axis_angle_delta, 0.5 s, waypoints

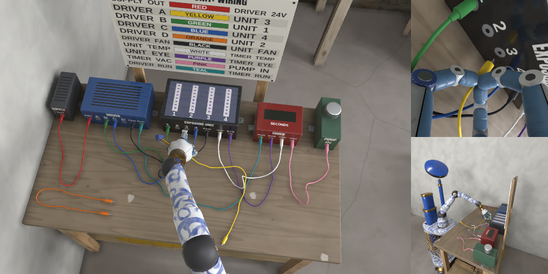R 667 241 50, 71 -3 -71, 31 -88 35, 1, tips 0 -10 133, 5 3 131, -8 6 134. Base. Camera 45 97 1478, 41 4 -91, 12 -99 0

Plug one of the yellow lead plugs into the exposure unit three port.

position: 1.5 -0.2 0.0; rotation: 0.01 0.05 -1.00 1.6; gripper: 0.0; thumb: 0.0 0.7 -0.5; index: -0.6 -0.3 -0.4; middle: 0.9 -0.7 -0.7
